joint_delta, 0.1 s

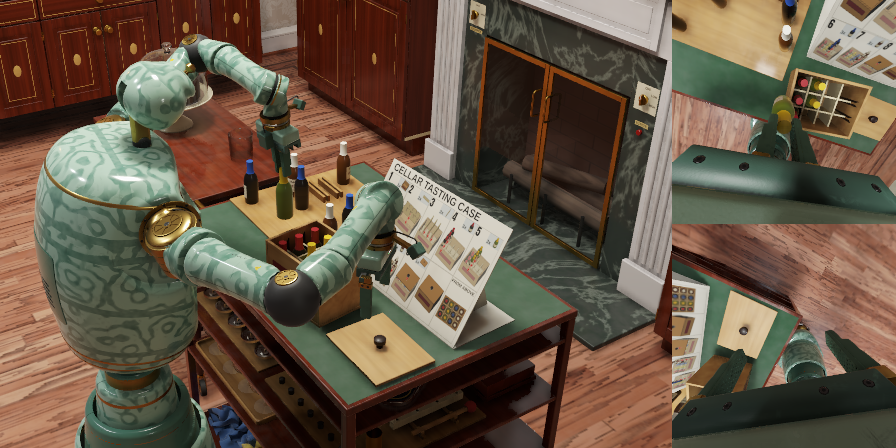R joints 121 75 -101 113 -122 120 -137, 420 -382 1040, 0 0 -100, -72 -70 0, 110. L joints 127 31 -99 113 140 -105 126, 433 108 1085, 12 3 -99, 22 -97 0, 18. Torso joints 293. Base. Camera -286 -1653 2072, 38 77 -51, 90 -44 0

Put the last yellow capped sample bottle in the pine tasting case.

R500501500500501500500500 L511412505467509526538482 B500500500
